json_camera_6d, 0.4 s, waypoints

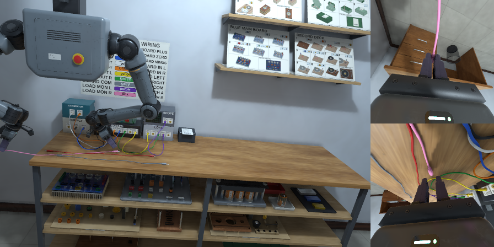R -435 130 1647, 45 77 45, -30 -34 89, 21. L -945 128 1403, -51 84 18, 23 34 -91, 10. Base. Camera 1549, 11 -94 -32
{"right": {"position": [-0.435, 0.130, 1.647], "rotation": [-0.842, 0.534, -0.082, -0.304, -0.343, 0.889], "gripper": 0.021}, "left": {"position": [-0.945, 0.128, 1.403], "rotation": [0.827, 0.427, 0.366, 0.231, 0.336, -0.913], "gripper": 0.010}, "base": [0.000, 0.000, 0.000]}

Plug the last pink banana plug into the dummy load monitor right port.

{"right": {"position": [-0.437, 0.161, 1.658], "rotation": [-0.814, 0.578, -0.055, -0.302, -0.340, 0.891], "gripper": 0.021}, "left": {"position": [-0.945, 0.128, 1.402], "rotation": [0.827, 0.426, 0.366, 0.231, 0.336, -0.913], "gripper": 0.000}, "base": [0.000, 0.000, 0.000]}
